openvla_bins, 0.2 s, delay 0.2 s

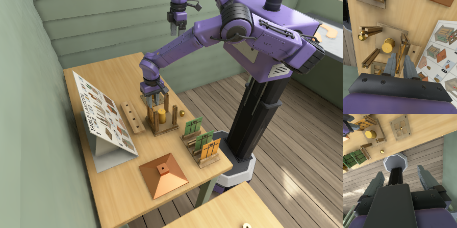R 27 -362 930, -2 69 72, -31 -69 66, 94. L -86 -51 926, -3 70 72, -87 34 -37, 24. Base. Camera 806, 2 -69 -72

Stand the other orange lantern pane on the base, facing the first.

128 128 128 128 128 128 255 147 136 115 129 110 107 87 128 128 128
